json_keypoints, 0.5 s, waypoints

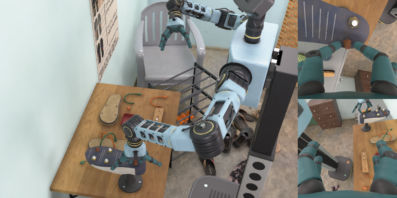R 389 -101 418, -30 80 -51, 95 24 -19, 112, tips 19 -66 131, 19 66 131, -19 66 131, -19 -66 131. L 364 443 186, 0 -1 -100, -89 -45 0, 23, tips 18 20 131, 19 -20 132, -19 -91 115, -19 95 113. Base. Camera -13 1266 1341, 27 -70 -66, -93 -37 0
{"right": {"points": [425.7, -197.4, 479.2, 326.5, -116.4, 430.7, 451.9, -85.3, 405.1], "thumb": [18.6, -65.9, 131.2], "index": [18.6, 65.7, 131.2], "middle": [-18.6, 65.7, 131.2], "ring": [-18.6, -65.7, 131.2]}, "left": {"points": [364.6, 444.1, 305.6, 345.0, 433.7, 185.7, 383.6, 453.0, 185.5], "thumb": [18.5, 19.7, 131.1], "index": [18.6, -19.6, 131.6], "middle": [-18.6, -91.3, 115.3], "ring": [-18.6, 94.9, 112.6]}, "base": [0.0, 0.0, 0.000]}

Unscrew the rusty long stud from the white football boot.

{"right": {"points": [425.6, -197.3, 479.2, 326.4, -116.4, 430.8, 451.8, -85.3, 405.1]}, "left": {"points": [368.7, 445.4, 302.2, 347.8, 440.9, 182.1, 390.1, 449.6, 182.2], "thumb": [18.4, 19.6, 131.0], "index": [18.6, -19.6, 131.5], "middle": [-18.6, -91.5, 115.4], "ring": [-18.6, 95.1, 112.3]}, "base": [0.0, -0.1, 0.000]}
